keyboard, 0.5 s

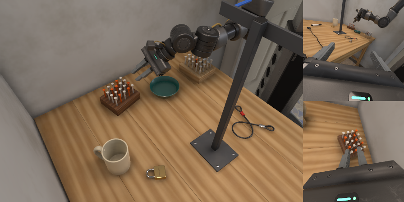R -70 549 619, -76 65 -9, -48 -46 75, 22. L 716 559 359, -95 7 32, 31 -4 95, 110. Camera 683, -2 75 66, 100 3 0

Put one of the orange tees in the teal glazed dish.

R> a32 f15 w16 k24 e23 l3
